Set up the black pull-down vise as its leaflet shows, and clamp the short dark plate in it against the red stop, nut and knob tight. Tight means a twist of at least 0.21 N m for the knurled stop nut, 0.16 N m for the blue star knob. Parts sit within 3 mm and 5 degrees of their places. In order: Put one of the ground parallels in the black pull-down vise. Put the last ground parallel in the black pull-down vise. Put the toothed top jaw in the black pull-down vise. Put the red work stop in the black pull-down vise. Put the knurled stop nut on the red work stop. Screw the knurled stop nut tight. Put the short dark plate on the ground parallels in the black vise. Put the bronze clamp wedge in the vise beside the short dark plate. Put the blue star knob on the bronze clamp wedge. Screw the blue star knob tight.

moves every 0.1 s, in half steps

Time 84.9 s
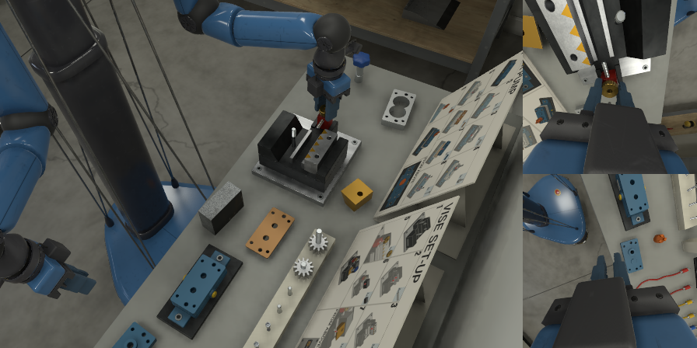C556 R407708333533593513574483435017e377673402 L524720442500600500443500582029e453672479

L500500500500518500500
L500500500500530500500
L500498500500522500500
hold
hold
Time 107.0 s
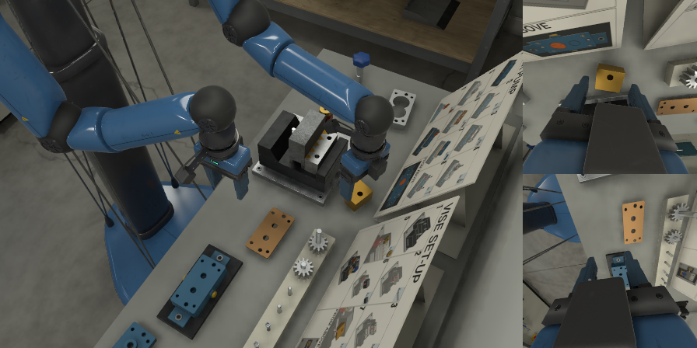C556 R471706382500600500586500449052e395671396 L539732397500600500422500438074e481659450

L500506500
R498500500 L500514500
L502522500
L502530500
L500534500
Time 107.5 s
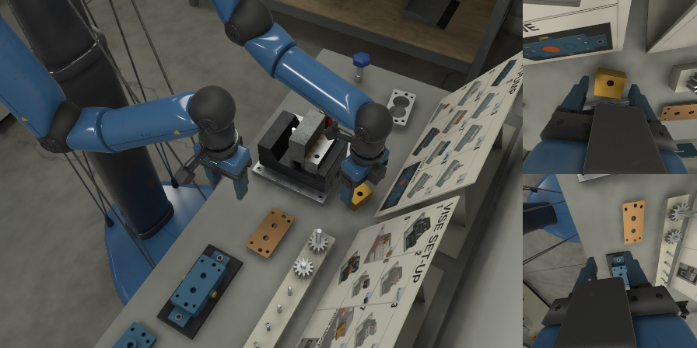C556 R470706382500600500586500449052e395671396 L540738397500600500422500438074e483658449

L498532502
L500520500500500498500
L500510500
hold
L500500500
L500500500500500500460
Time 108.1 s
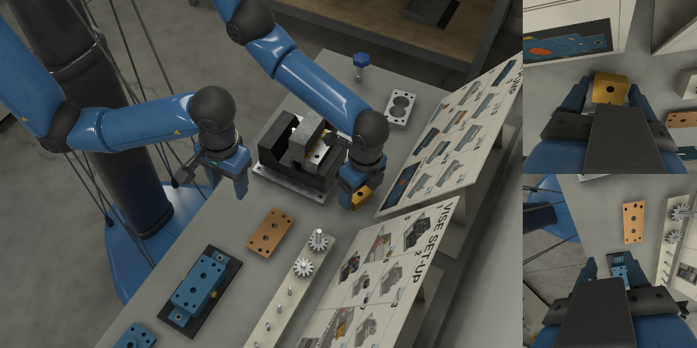C556 R470706382500600500586500449052e395671396 L540742397501600500422500438074e484657448

L500500500500500500460
L500498500500500500460
L500498500
hold
L500500500500500500460
L500500500500500500490
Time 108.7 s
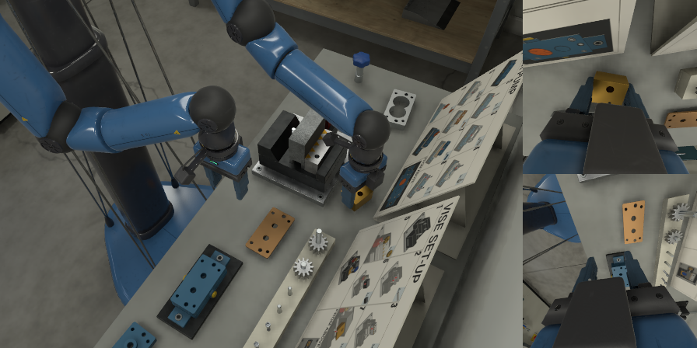C556 R470706382500600500586500449052e395671396 L540742397500600500422500438056e484657448

L500500500500500500490
L500498500500500500490
L500492500
L500482500
L500464500
L498454500
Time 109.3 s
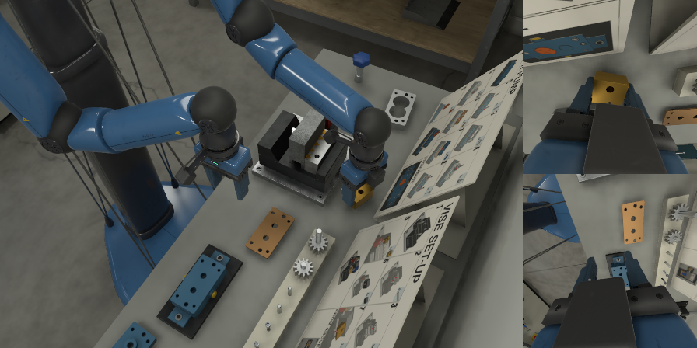C556 R471706382500600500586500449052e395671396 L540739397500600500422500438056e482658449

L498454500
L500466500
L500480500
hold
hold
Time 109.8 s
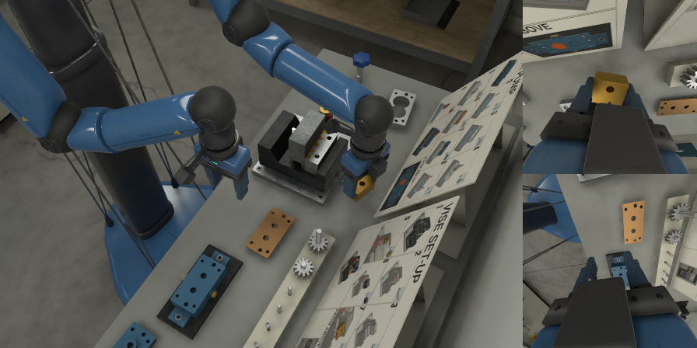C556 R470706382500600500586500449052e395671396 L540732397500600500422500438056e481659450

hold
L500482500
L500462500
L498436500
L494418504
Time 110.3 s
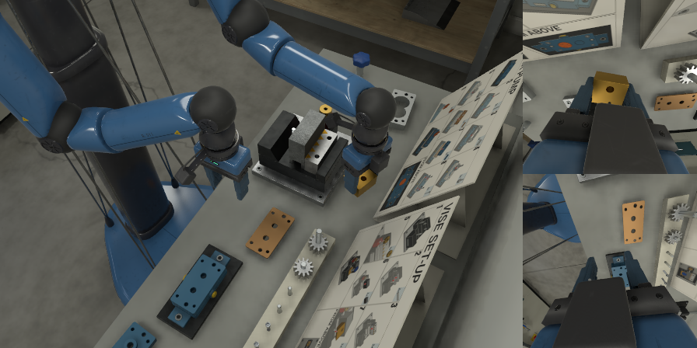C556 R471706382500600500586500449052e395671396 L540725397500600500422500438056e480660451

L485408511500498498500
L474408522498494496500
L454420535494488494500
L439434549491484493500
L426450560491482493500
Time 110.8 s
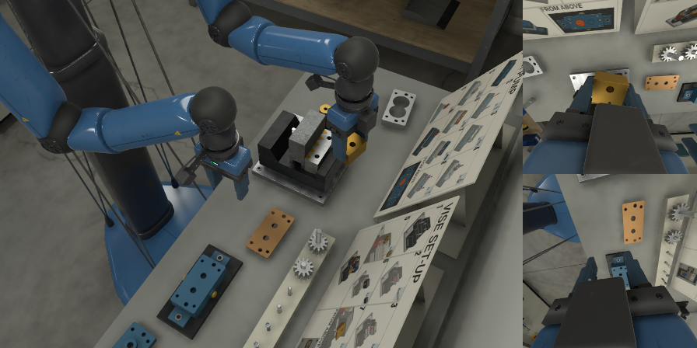C556 R471706382500600500586500449052e395671396 L531703405505600495427501432056e471666460

L418460564491480493500
L417468566492478495500
L419472566494478496500
L424484562496480500500
L434498555496482502500
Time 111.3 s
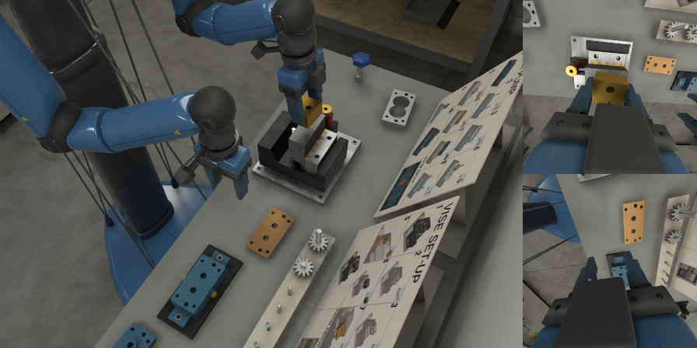C556 R470706382500600500586500449052e395671396 L509695422511599490442498419056e451672478

L449524540500488504500
L468548524504492506500
L485556511507496508500
L496552504509498509500
L502536500511500511500
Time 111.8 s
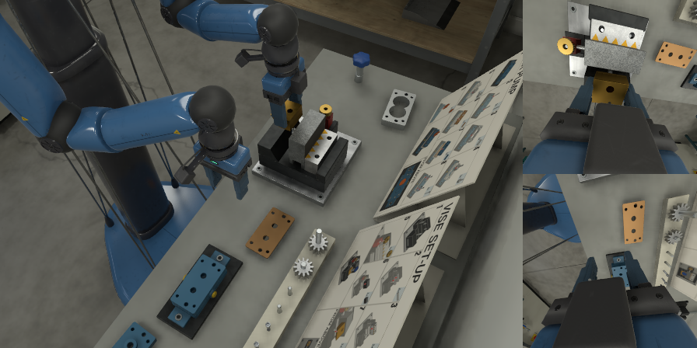C556 R470706382500600500586500449052e395671396 L501706429507600494448498415056e443673485

L502518498511500511500
L500504498507500508500
hold
hold
hold
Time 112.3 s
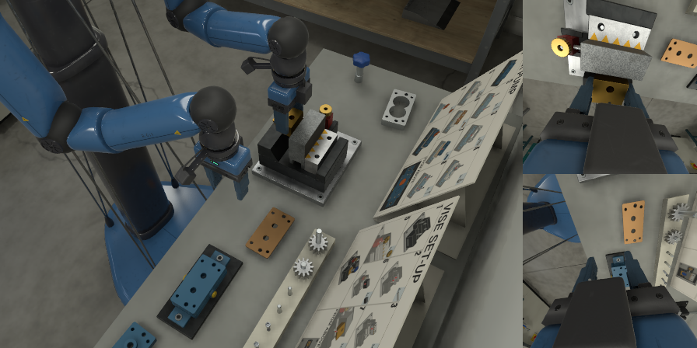C556 R471706382500600500586500449052e395671396 L502710428500600500448500415056e446673482

hold
hold
L502498498
L504502498
L506506498
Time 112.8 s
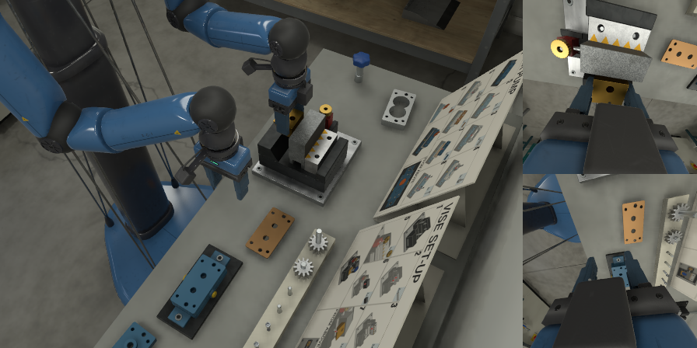C556 R470706382500600500586500449052e395671396 L503711428500600500448500415056e447673482

L504506498
L500506500
L500504500
L500502500
hold
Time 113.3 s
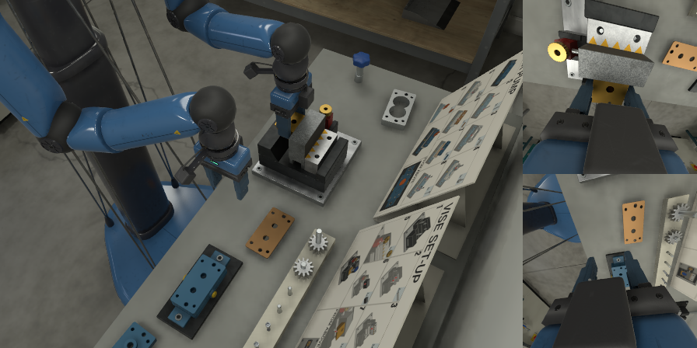C556 R470706382500600500586500449052e395671396 L503713428500600500448500415056e447673482

hold
hold
L498496500
hold
L496496500
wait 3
L500500500
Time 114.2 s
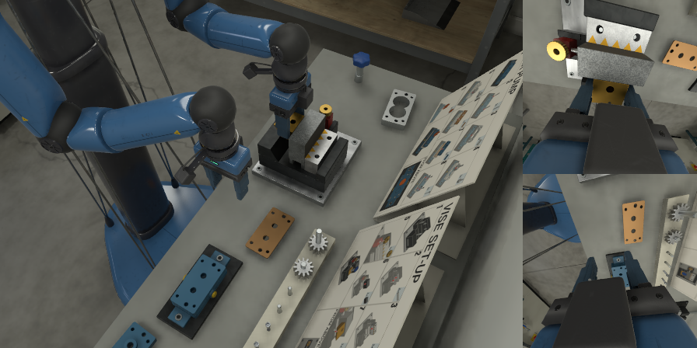C556 R470706382500600500586500449052e395671396 L503713428500600500448500415056e446673482

L500508500
L498516502
L498522502
L500526500
L500526500
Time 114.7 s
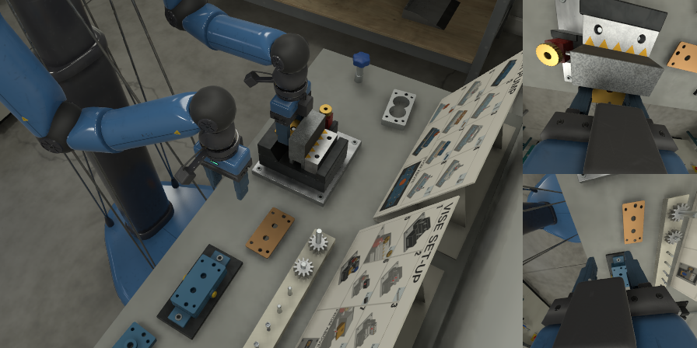C556 R470706382500600500586500449052e395671396 L503719428500600500448500415056e446673482

L498522500
L498516500
L500508500
L498506500500500500515
L496504502502500500511
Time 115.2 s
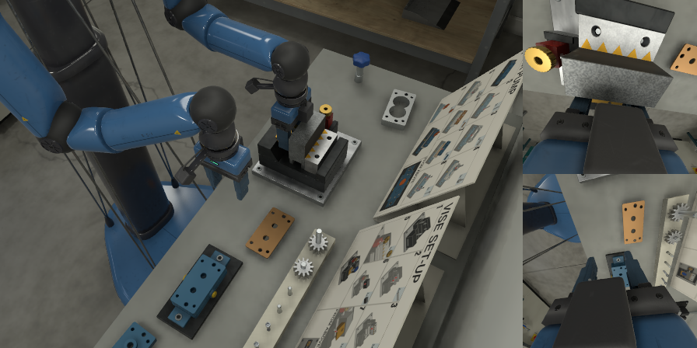C556 R470706382500600500586500449052e395671396 L503724427501600500448500414056e445673483

L496502502
hold
hold
L498500500500500500500
hold
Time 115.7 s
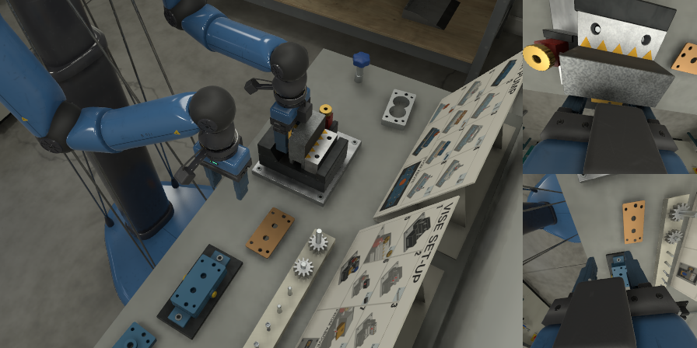C556 R470706382500600500586500449052e395671396 L503724428500600500448500414070e445673483

hold
hold
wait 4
L502498502
hold
hold
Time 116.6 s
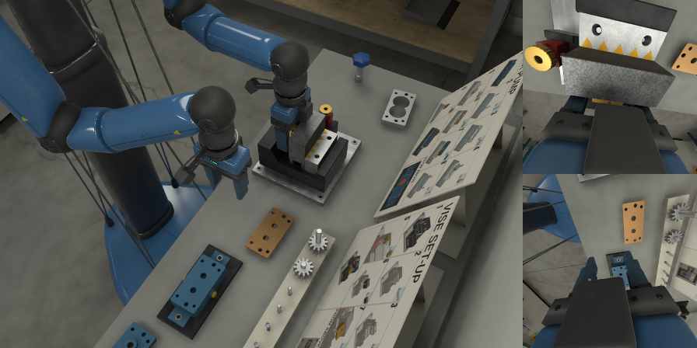C556 R470706382500600500586500449052e395671396 L503724428500600500448500415067e445673483

hold
L496484502
L491466509
L481452517
L476446522
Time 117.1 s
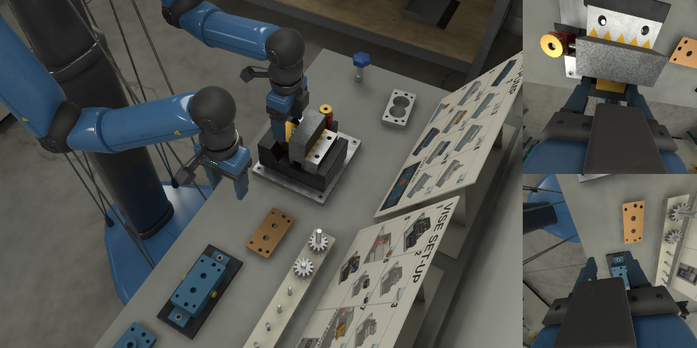C556 R470706382500600500586500449052e395671396 L501718430501600500448500414067e444673484

L477462520
L485482513
L492494507
hold
hold
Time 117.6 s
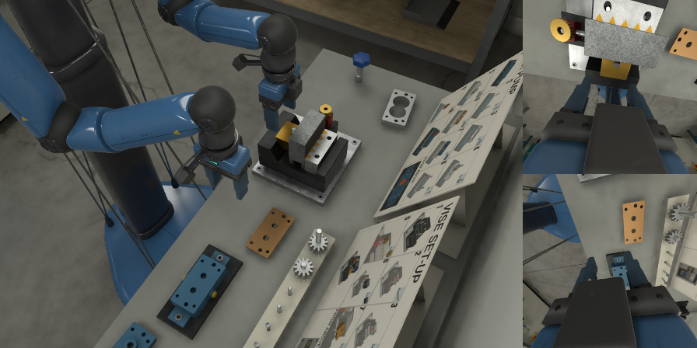C556 R470706382500600500586500449052e395671396 L497712433501600500448500414067e441672487

hold
B500501500
L500500502 B494504500
B484509500
B474515501
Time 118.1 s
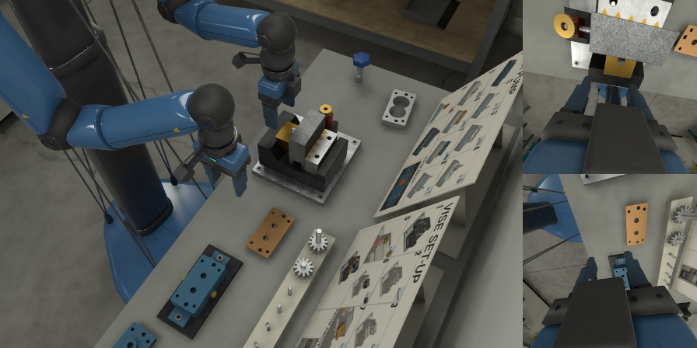C556 R470707384500600501586500449052e394671399 L497712435500600501448501415067e440672490

B466520501
B461523501
B460523500
B463521500
B469518500
